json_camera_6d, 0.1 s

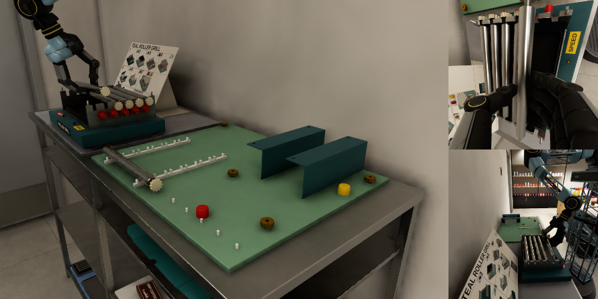R -463 -219 1169, 35 77 53, -70 59 -40, 20, tips 0 -23 175, 30 20 178, 0 21 178, -30 21 178. Base. Camera 384, 0 -93 -36
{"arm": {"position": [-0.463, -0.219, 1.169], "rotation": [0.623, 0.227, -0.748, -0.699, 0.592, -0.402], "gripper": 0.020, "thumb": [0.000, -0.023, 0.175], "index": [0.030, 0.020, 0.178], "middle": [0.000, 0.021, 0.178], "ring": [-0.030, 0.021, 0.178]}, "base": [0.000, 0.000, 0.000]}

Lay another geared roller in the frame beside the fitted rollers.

{"arm": {"position": [-0.463, -0.219, 1.169], "rotation": [0.623, 0.227, -0.749, -0.698, 0.592, -0.402], "gripper": 0.005, "thumb": [0.000, -0.013, 0.172], "index": [0.030, 0.013, 0.175], "middle": [0.000, 0.015, 0.176], "ring": [-0.030, 0.016, 0.176]}, "base": [0.000, 0.000, 0.000]}
